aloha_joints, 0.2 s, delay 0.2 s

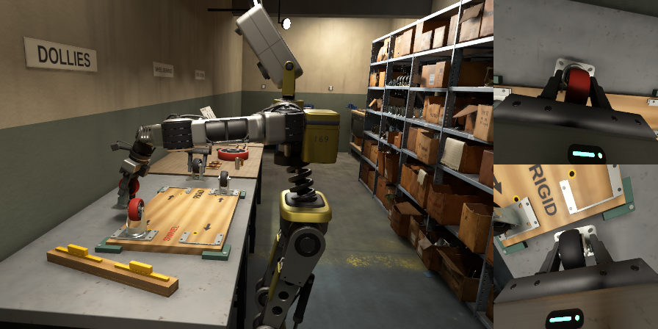R joints 37 62 -36 106 -96 89 -51, 416 -285 94, 4 31 -95, 99 -12 0, 52. L joints 86 22 -97 80 -112 67 57, 585 75 103, 40 -4 -91, -12 -99 0, 49. Torso joints 465. Base. Camera 98 1209 470, 6 -97 -22, -100 -7 3
[1.503, 0.383, -1.686, 1.388, -1.960, 1.175, 0.990, 0.45, 0.646, 1.080, -0.623, 1.845, -1.673, 1.552, -0.889, 0.47, 0.465, 0.000, 0.000, 0.000]

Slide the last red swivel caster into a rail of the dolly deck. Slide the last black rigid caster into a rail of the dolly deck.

[1.526, 0.616, -1.701, 1.714, -1.918, 1.110, 0.768, 0.35, 0.783, 0.921, -0.683, 1.829, -1.727, 1.650, -0.792, 0.38, 0.466, 0.000, 0.000, 0.000]
